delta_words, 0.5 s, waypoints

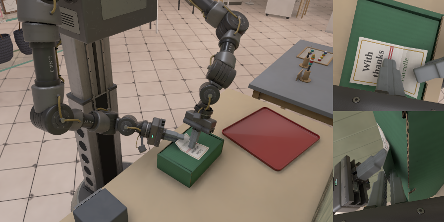R 79 696 805, 98 19 -11, -17 98 13, 8. L 122 702 777, -23 93 -30, -79 0 61, 0. Base. Camera 792, 2 58 82, 100 -4 0

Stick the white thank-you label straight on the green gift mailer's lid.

R left 2 up 6 tipright 1 open 8 L right 1 down 7 near 1 tipaway 0 open 1 B500500500
